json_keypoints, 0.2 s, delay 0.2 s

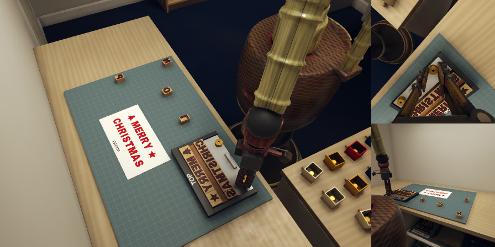R 450 292 52, 0 0 -100, 75 66 0, 24. Base. Camera 821 562 887, -31 -51 -80, -86 52 0
{"arm": {"points": [449.3, 292.0, 172.1, 433.1, 277.4, 52.0, 466.3, 306.6, 52.1]}, "base": [0.0, 0.0, 0.000]}

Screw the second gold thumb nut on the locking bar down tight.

{"arm": {"points": [449.0, 291.7, 172.3, 429.2, 295.4, 52.3, 468.3, 288.1, 52.3]}, "base": [0.1, 0.1, 0.000]}
